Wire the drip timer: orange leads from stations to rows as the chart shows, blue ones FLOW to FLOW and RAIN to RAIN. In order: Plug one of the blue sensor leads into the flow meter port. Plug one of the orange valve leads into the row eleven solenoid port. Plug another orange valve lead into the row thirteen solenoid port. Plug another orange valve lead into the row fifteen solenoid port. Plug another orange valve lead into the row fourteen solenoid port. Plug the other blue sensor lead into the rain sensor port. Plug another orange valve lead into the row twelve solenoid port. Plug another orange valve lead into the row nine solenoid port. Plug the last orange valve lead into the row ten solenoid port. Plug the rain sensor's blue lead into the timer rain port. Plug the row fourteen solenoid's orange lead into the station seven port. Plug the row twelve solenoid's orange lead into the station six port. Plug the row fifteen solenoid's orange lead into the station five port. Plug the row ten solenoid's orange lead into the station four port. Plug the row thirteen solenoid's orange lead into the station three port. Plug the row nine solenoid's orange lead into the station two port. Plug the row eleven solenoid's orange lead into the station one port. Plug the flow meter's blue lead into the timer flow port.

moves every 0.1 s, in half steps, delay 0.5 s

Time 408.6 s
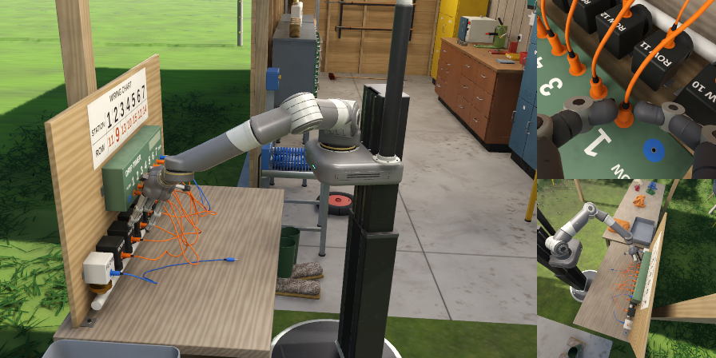C522 R401685661445557561496571429015t500480658i530620661m500518660r470620661e526600613

Rt500505500m500495500
Rt500505500m500495500
Rt500504500m500495500
Rt500504500m500495500
Rt500502498i500501499m500495497
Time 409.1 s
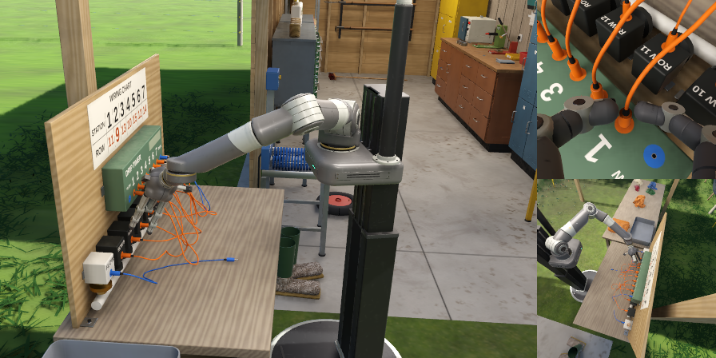C522 R401686661445557561495571430015t500480658i530623658m500518660r470620661e526600612

Rt500512493i500498502m500481488r500498501
Rt500519486i500494505m500470477r500495504
Rt500522485i500491507m500467474r500492507
Rt500521485i500491507r500493505
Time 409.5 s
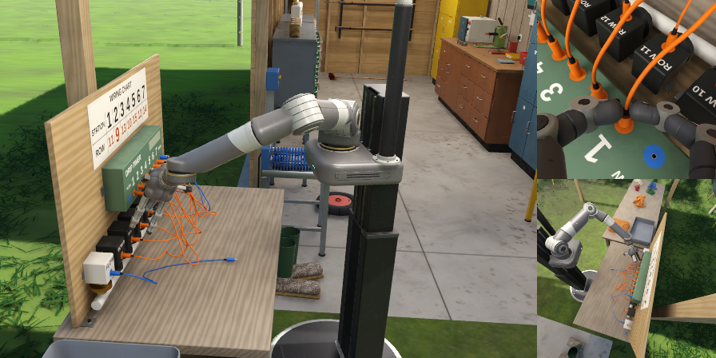C522 R401686661445557561495571430004t500485658i530623658m500512660r470623659e526600612

R498496496i500494504m500468475r500495504
R493496496i500498502r500495503
R485496495r500494504
R479496497
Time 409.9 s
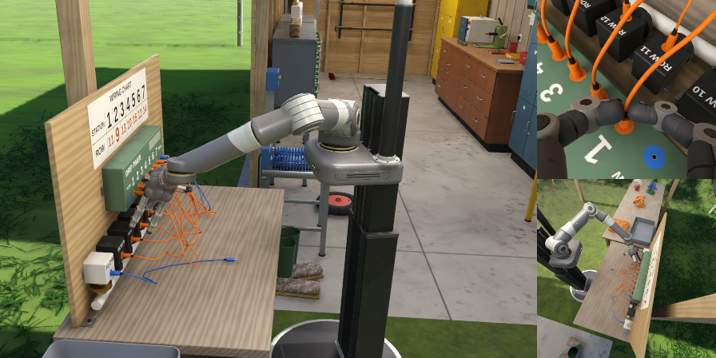C522 R401686661446557561495571430000t500487658i530620661m500510660r470618663e526600612

R473494498i500499501r500495503
R469494497i500497502m500468476
R470494495
R470494495t500520487i500499500r500498501
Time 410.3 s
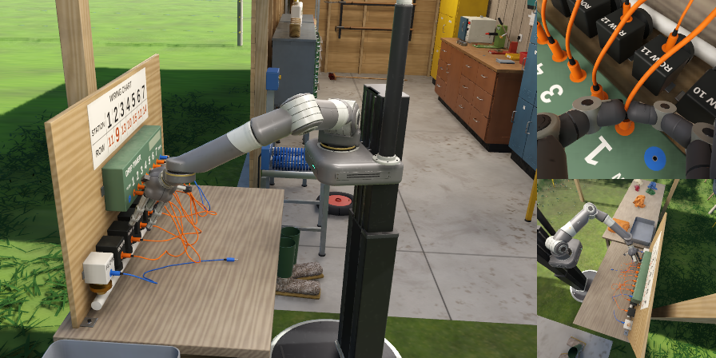C522 R401686662446558562495571430000t500488657i530607671m500510659r470610669e525600613

hold
Ri500498501r500498501
Ri500495503r500498501
hold
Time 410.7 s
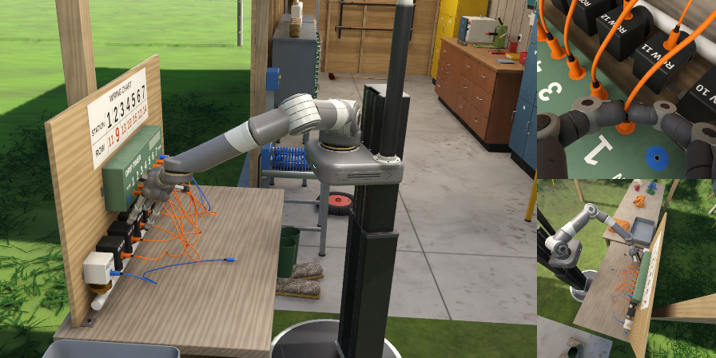C522 R399686662446558562495571430000t500488656i530608671m500510658r470604672e523600614

hold
R484496497t500518488i500499500m500470478
R496500499500500500500t500509494i500509495m500482489r500508495
R497500500t500496499i500515491m500501498r500515491
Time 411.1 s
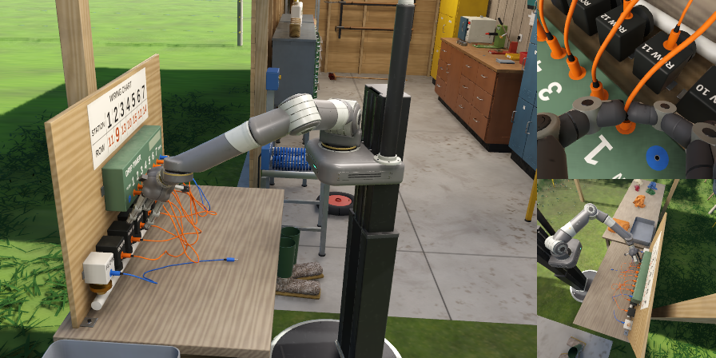C522 R399686662446558561495571429000t500488656i530605672m500510658r470602674e523600614

Rt500489502i500521484m500511501r500516489
Rt500489502m500513502r500514490
R497500500t500490502i500512490m500513502r500511491
R502494494t500496501i500509492m500505501
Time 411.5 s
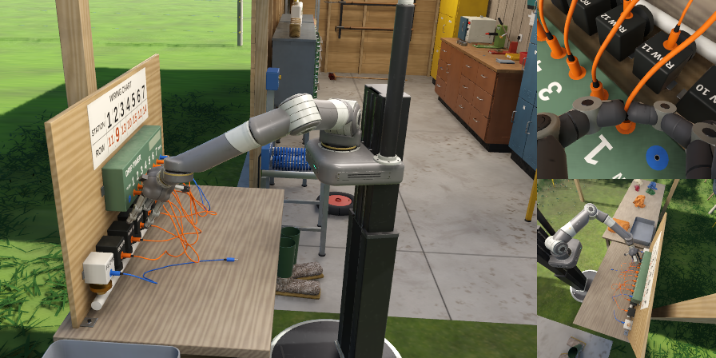C522 R399686662446557561495571430000t500488656i530601674m500510658r470601674e524600613

R506488490t500499500i500505496m500500501
R509484484t500501500i500503497m500498500
R512482484i500502498
R523486488i500501499
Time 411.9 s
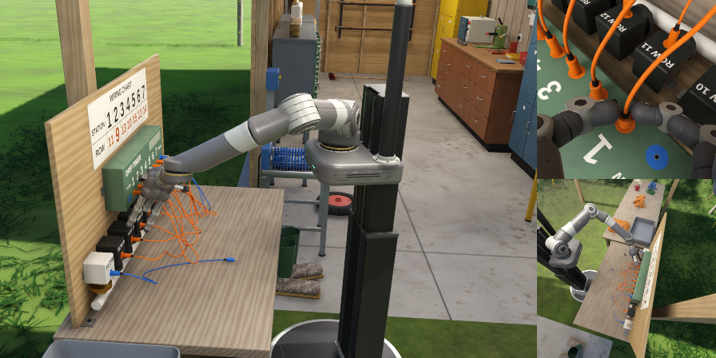C522 R399686662446558561495571429018t500478658i530618663m500520660r470619662e523600613

R539490494
R559488496e556482485
R578484496e570476484
R586482495e578472486
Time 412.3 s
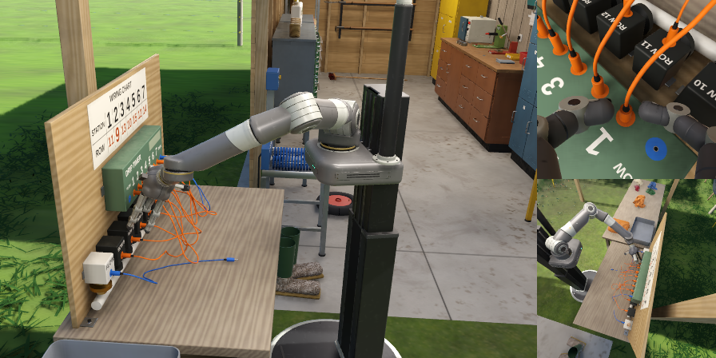C522 R400683659446558561495571429023t500476658i530624657m500522660r470624657e526598613

R589484495498500499500e580470490
R586490498497496497500e578462499
R581496501497488495500
R560514507492474488500
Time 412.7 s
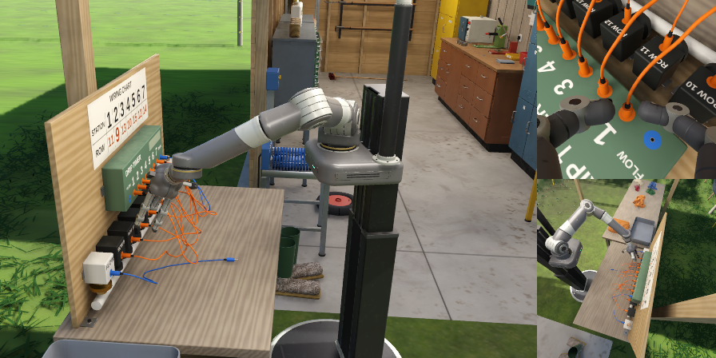C522 R408681657446558561495571429022t500476658i530625657m500522660r470624657e533595611

R536530510489460482500
R524536512487454481500
R521536513489452480500
R521534510491452479500
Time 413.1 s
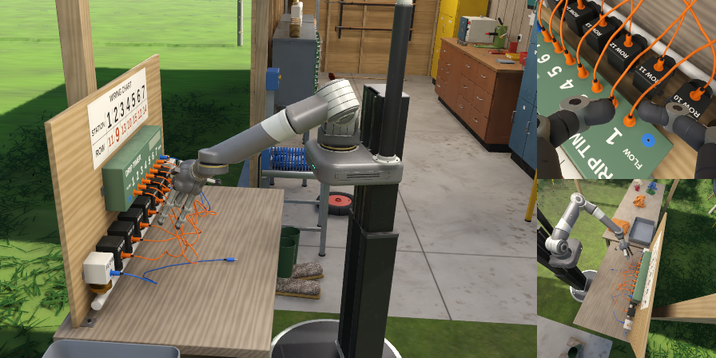C522 R430678656444559558499569428022t500476658i530625657m500522660r470624657e555584610

R521534510493452481500
R518534510493450481500
R518532510493450481500
R516532512494450482500
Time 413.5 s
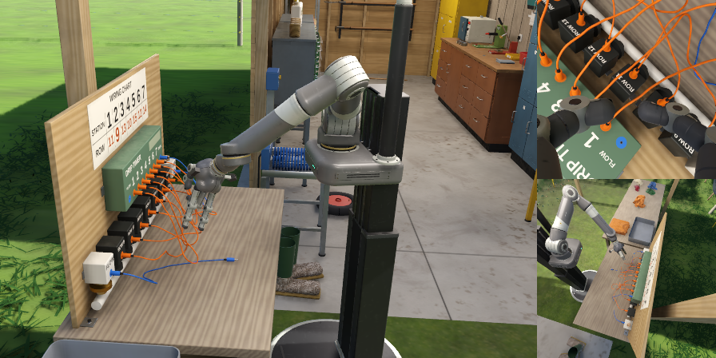C522 R438684658438570535529562427022t500476658i530625657m500522660r470624657e552568620

R515532510497450482500
R516532509499450483500
R513530509499450483500
R515532510500450484500
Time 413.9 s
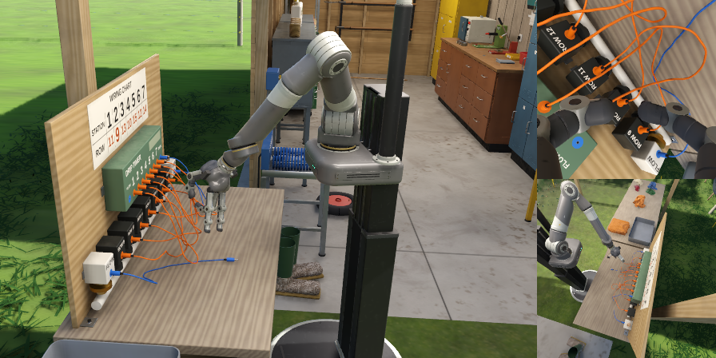C522 R443692659441580509562552442022t500476658i530625657m500522660r470624657e537557634

R514532512500448484500
R513534509502448483500
R512532508502450483500
R513532509502450486500
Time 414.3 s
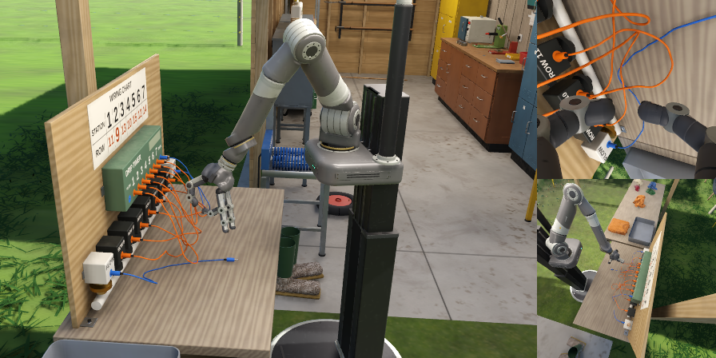C522 R447699660453587488585542470022t500477658i530625657m500522660r470624657e522553648

R515532507502450486500
R515532507502450486500
R512532508503450487500e464544490
R513532506503450487500e468548482
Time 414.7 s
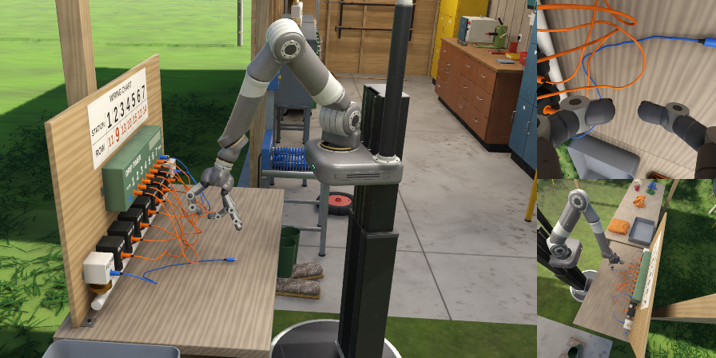C522 R451707662471592473595531506022t500477658i530625657m500522660r470624657e510557655

R515532505505450485500
R515532505505450485500
R513530503505450485500
R513530503506450484500
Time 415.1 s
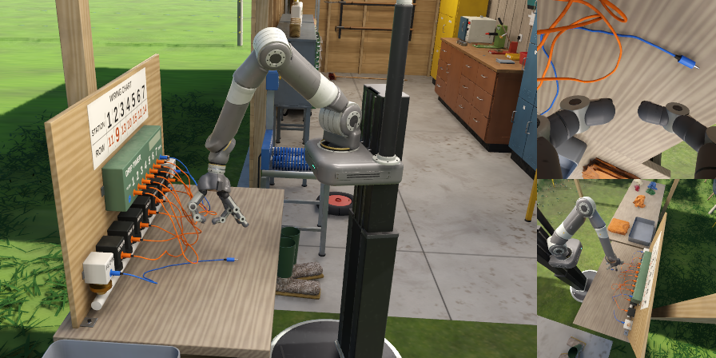C522 R454713663490594468590522538022t500477658i530625657m500522660r470624657e503563656

R514532502506450484500
R516532500507452485500
R516532500507452485500
R516530500509454487500
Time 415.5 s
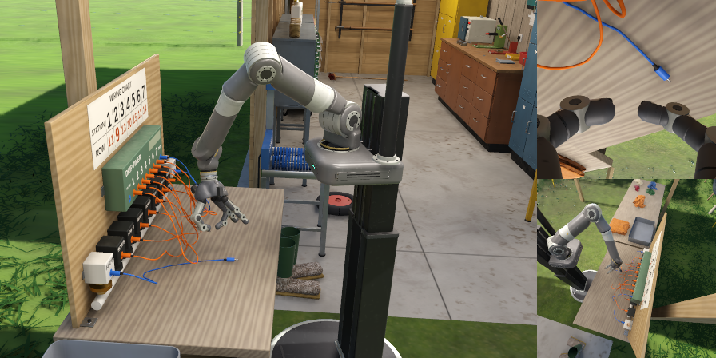C522 R458720664512595472570512570022t500477658i530625657m500522660r470624657e496573652

R513528501509460487500
R510520501508470491500
R507512501505480494500
R503504500503490497500
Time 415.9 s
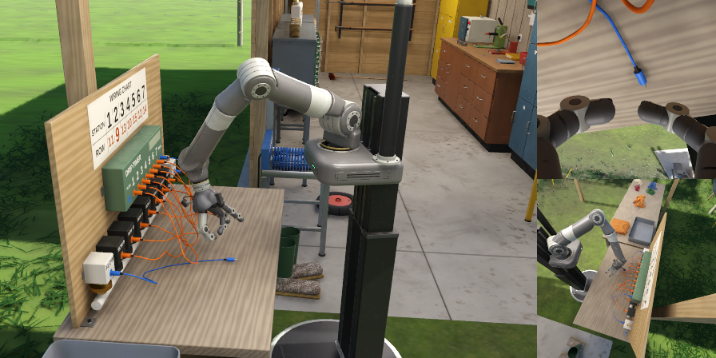C522 R461727665532593485540501592022t500477658i530625657m500522660r470624657e493584647

R500502500
hold
hold
R508512499500498500500
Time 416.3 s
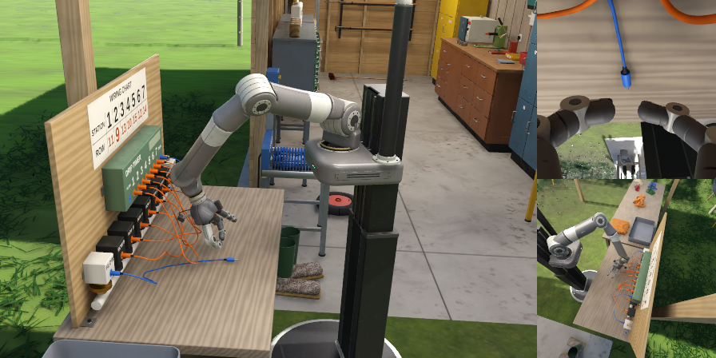C522 R464732666543590502510493599022t500477658i530625657m500522660r470624657e493594640

R516526500500496500500
R524540503499494502500
R527548502499492502500
R521548503
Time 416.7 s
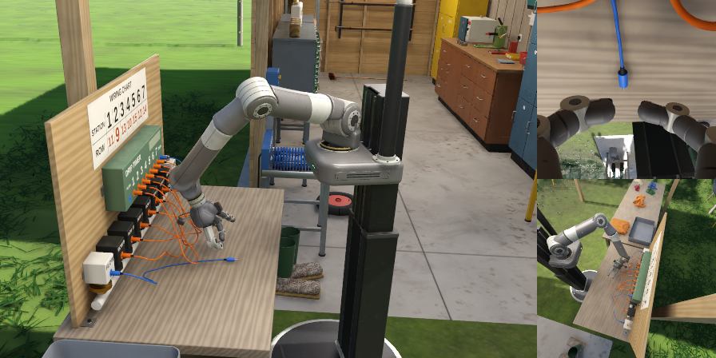C522 R465733666544589505505492600022t500477658i530625657m500522660r470624657e493596639

R513544501500496500500
R507536501
R503528500
R500514500
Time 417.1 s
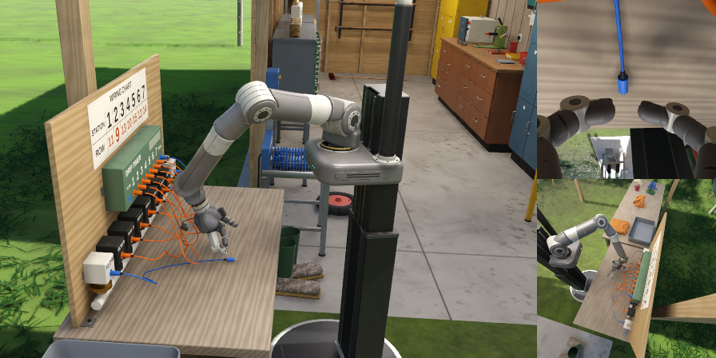C522 R470741666544590506501492600022t500477658i530625657m500522660r470624657e493600637

R500504500
hold
hold
Rt500504500m500495500
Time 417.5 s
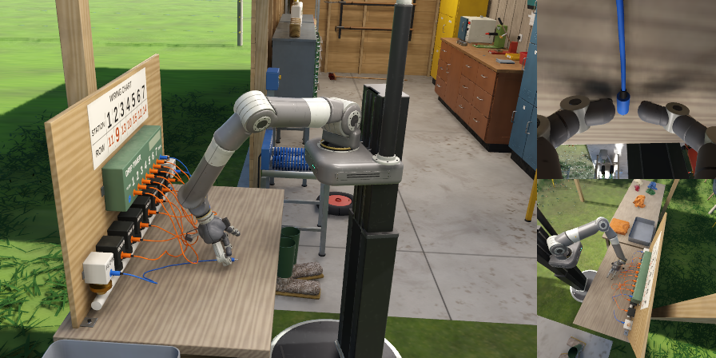C522 R471749666544589507499492600022t500477658i530625657m500522660r470624657e492605637

hold
Rt500504500m500495500
Rt500503500m500495500
Rt500503500m500495500
Rt500503500m500495500
Rt500504500m500499500
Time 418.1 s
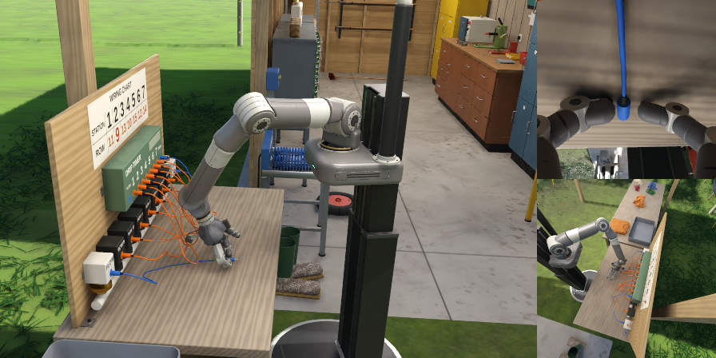C522 R471750666544590507499493600018t500478658i530625657m500519660r470624657e492606637

Rt500506496i500497503m500488493r500499501
Rt500514491i500493506m500476483r500495504
Rt500519486i500493506m500468474r500492507
Rt500516489i500492506m500472479r500493506
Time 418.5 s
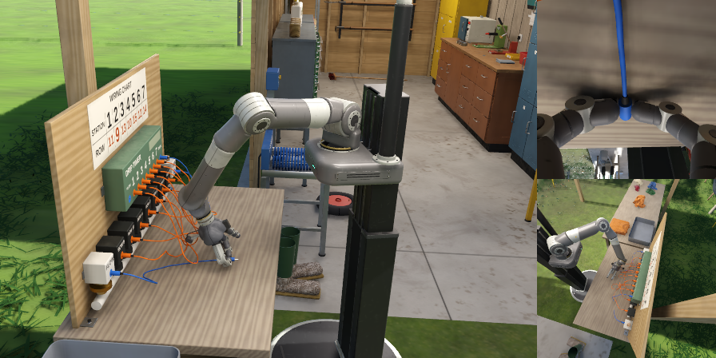C522 R471750666544590507499492600009t500482658i530625657m500514660r470624657e492607637

Rt500517489i500492506m500471480r500492506
R506494500t500519488i500492506m500469477r500491506e507498492
R516482500t500521486i500492506m500466474r500493505e512482492
R527468499i500492506r500492505
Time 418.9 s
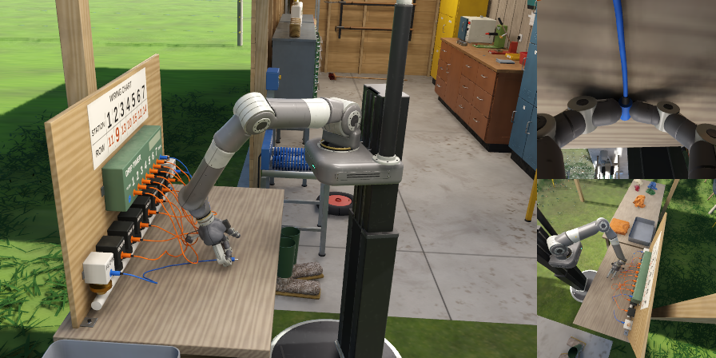C522 R471750666544590507499492600007t500483657i530621660m500513660r470621660e492607637

R534454500499502502500t500518488i500492505m500470478r500492505
R526448501496512505500t500515490i500492505m500474482r500492505
R508452497493526508500t500512492i500492505m500479486r500492505
R488460495491536511500t500511493i500492505m500481488r500495503
